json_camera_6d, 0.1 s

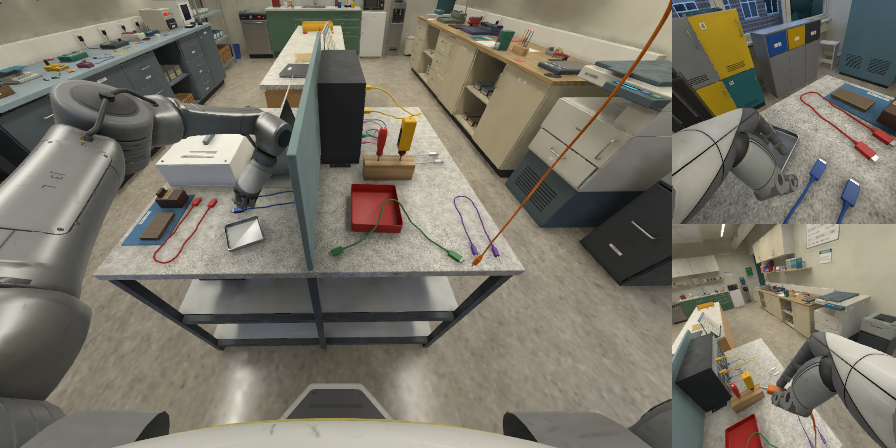R 332 -274 230, -48 14 87, 71 -52 47, 2, tips 16 35 135, 18 57 136, 7 48 67, -11 47 60. L -282 -77 705, -35 43 83, 31 -78 54, 19, tips 14 -26 134, 17 -75 135, 7 -47 80, -11 -44 71. Base. Head 0 48. Camera 1410, 0 -67 -74
{"right": {"position": [0.332, -0.274, 0.230], "rotation": [-0.524, -0.839, -0.147, 0.706, -0.525, 0.475], "gripper": 0.002, "thumb": [0.016, 0.035, 0.135], "index": [0.018, 0.057, 0.136], "middle": [0.007, 0.048, 0.067], "ring": [-0.011, 0.047, 0.060]}, "left": {"position": [-0.282, -0.077, 0.705], "rotation": [-0.883, -0.449, -0.135, 0.314, -0.781, 0.540], "gripper": 0.019, "thumb": [0.014, -0.026, 0.134], "index": [0.017, -0.075, 0.135], "middle": [0.007, -0.047, 0.080], "ring": [-0.011, -0.044, 0.071]}, "base": [0.000, 0.000, 0.000], "head": [0.001, 0.836]}

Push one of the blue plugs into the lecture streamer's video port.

{"right": {"position": [0.331, -0.275, 0.230], "rotation": [-0.525, -0.838, -0.147, 0.706, -0.526, 0.474], "gripper": 0.000, "thumb": [0.020, 0.051, 0.130], "index": [0.020, 0.042, 0.130], "middle": [0.007, 0.048, 0.067], "ring": [-0.011, 0.047, 0.060]}, "left": {"position": [-0.309, -0.075, 0.726], "rotation": [-0.887, -0.437, -0.149, 0.298, -0.789, 0.538], "gripper": 0.019, "thumb": [0.014, -0.026, 0.134], "index": [0.016, -0.075, 0.135], "middle": [0.007, -0.047, 0.080], "ring": [-0.011, -0.044, 0.071]}, "base": [0.000, 0.000, 0.000], "head": [0.001, 0.833]}
